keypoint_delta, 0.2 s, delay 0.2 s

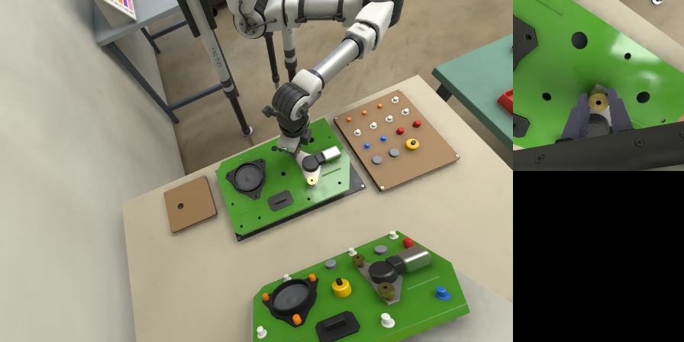R -10 645 347, 0 100 0, 45 0 89, 25. Base. Camera 705, -18 90 40, 98 20 0

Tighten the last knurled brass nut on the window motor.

R501498499500500537499500465
